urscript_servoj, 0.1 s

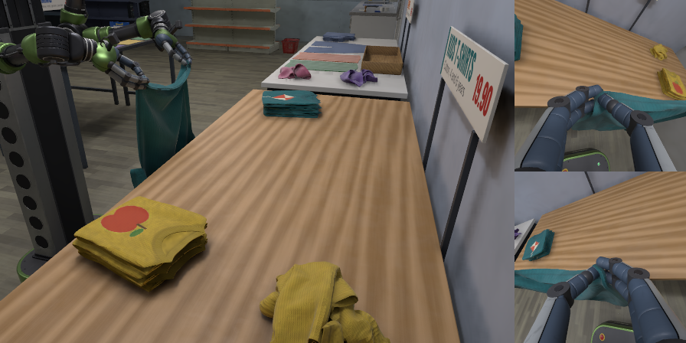R joints 13 -25 129 71 -77 57, 452 -136 245, 76 29 -59, 14 -94 -30, 0, tips 0 -5 146, 12 3 147, -12 6 148. L joints 14 -24 128 71 -79 57, 452 139 244, 75 -31 -59, -15 -94 30, 0, tips 0 4 145, 12 -7 147, -12 -10 145. Torso joints 722. Base. Camera 1066 -1089 504, -25 86 -45, 96 28 0
servoj([0.2216, -0.4345, 2.2502, 1.2363, -1.3434, 1.0004]) # right
rq_move(255) # right
set_thumb([0.000, -0.005, 0.146]) # right
set_index([0.012, 0.003, 0.147]) # right
set_middle([-0.012, 0.006, 0.148]) # right
servoj([0.2436, -0.4240, 2.2425, 1.2471, -1.3796, 0.9965]) # left
rq_move(255) # left
set_thumb([0.000, 0.004, 0.145]) # left
set_index([0.012, -0.007, 0.147]) # left
set_middle([-0.012, -0.010, 0.145]) # left
set_torso([0.722])
set_base([0.000, 0.000, 0.0000])

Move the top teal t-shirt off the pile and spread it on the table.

servoj([0.2226, -0.4350, 2.2459, 1.2369, -1.3431, 0.9965]) # right
set_thumb([0.000, 0.029, 0.122]) # right
set_index([0.012, -0.024, 0.131]) # right
set_middle([-0.012, -0.024, 0.130]) # right
servoj([0.2426, -0.4247, 2.2407, 1.2472, -1.3783, 0.9945]) # left
set_thumb([0.000, -0.027, 0.123]) # left
set_index([0.012, 0.021, 0.131]) # left
set_middle([-0.012, 0.013, 0.133]) # left
set_torso([0.698])
set_base([0.000, 0.000, -0.0001])
